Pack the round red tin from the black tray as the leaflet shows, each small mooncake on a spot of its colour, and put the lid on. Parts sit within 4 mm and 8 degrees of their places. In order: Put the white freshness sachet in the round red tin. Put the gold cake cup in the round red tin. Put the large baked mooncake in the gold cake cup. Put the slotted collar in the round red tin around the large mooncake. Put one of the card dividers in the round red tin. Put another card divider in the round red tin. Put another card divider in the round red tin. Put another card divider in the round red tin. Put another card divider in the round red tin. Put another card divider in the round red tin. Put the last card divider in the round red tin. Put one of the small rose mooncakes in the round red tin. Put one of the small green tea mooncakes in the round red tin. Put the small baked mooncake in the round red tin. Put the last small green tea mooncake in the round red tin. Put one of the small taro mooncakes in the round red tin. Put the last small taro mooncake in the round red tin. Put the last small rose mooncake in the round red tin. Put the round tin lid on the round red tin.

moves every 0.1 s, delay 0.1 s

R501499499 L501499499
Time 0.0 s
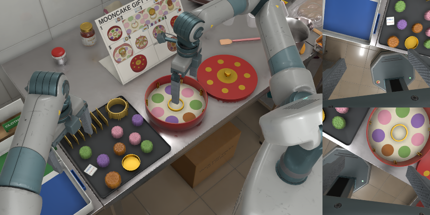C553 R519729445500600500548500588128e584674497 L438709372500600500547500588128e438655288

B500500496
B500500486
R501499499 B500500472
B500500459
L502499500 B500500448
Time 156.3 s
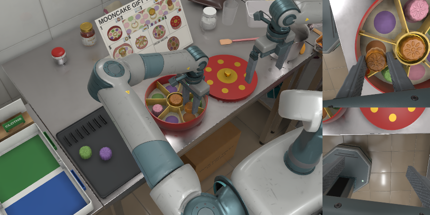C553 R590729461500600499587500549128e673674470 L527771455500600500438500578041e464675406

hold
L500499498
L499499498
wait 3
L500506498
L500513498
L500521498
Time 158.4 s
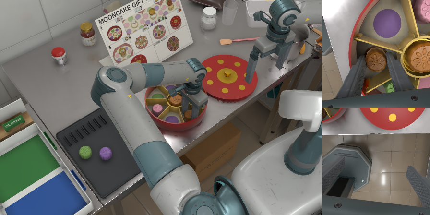C553 R590729461500600499587500549128e673674470 L527785455500600500438500578042e464684407

hold
hold
hold
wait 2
L499488498
L499476498
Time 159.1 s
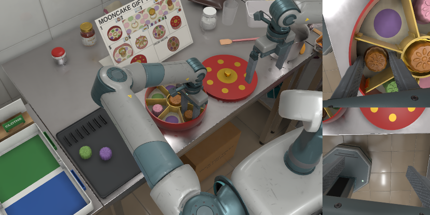C553 R590729461500600499587500549128e673674470 L527785455500600500437500578052e464684407

L499461498e499474495
L499452498
L492452495
L482460491500499500500
L466473484500497500500
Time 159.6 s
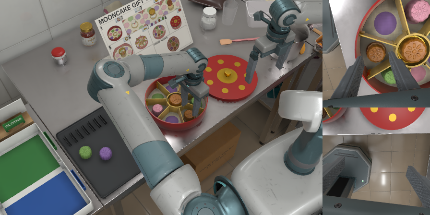C553 R590729461500600499587500549128e673674470 L525769454500600500437500578052e461672403

L452485479500495500505
L441493474500493500500
L436497472500492500500
L434499471499492500500e455500454
L433499470499491500500e458499452
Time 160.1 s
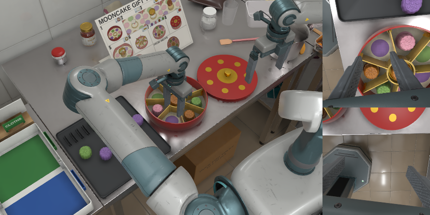C553 R590729461500600499587500549128e673674470 L505764446500600501431499572057e444670388

L433499470499491500500e461501451
L433499470500491500500e463502448
L433500470500491500500e466504448
L433500470500491500500
L433500470500491500500
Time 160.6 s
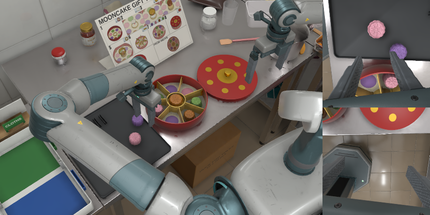C553 R590729461500600499587500549128e673675470 L480764436501600501423500564057e431670370

L433500470499491501500
L433500470499491501500e479507450
L433500470500492501500e482507451
L434502471500492500500e484508452
L436506472500492500500e487511458
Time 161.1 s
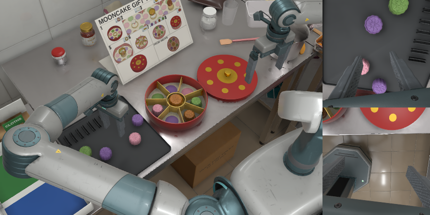C553 R590729461500600499587500549128e673675470 L453764424501600500416500554057e421673348

L443513474500492500500e490513466
L451520478500493501500
L464527483500495501500
L475531489500497501500
L486529493
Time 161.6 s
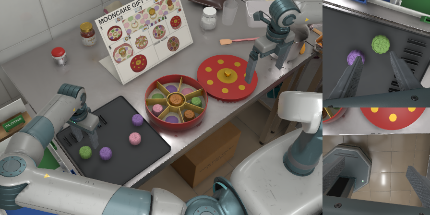C553 R590729461500600499587500549128e673675470 L431770415501600501411501545057e416678334

L494523496500499501500
L499514498
hold
hold
hold
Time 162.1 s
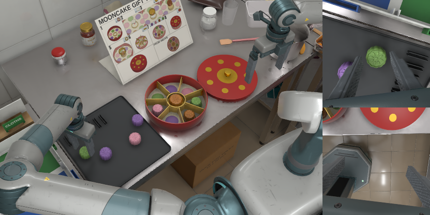C553 R590729461500600499587500549128e673675470 L427779413500600500410500544057e416682333

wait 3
L501499500
hold
hold
L501499500
hold
hold
L500505500
L500511500499500500500
L501515500
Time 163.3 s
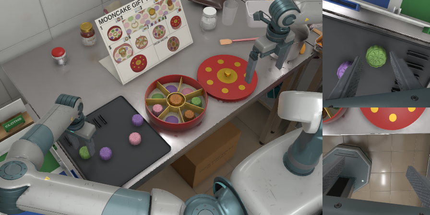C553 R590729461500600499587500549128e673675470 L427779413500600500410500544057e416682334

L501514500
L501509499
hold
hold
L501499499501500500482
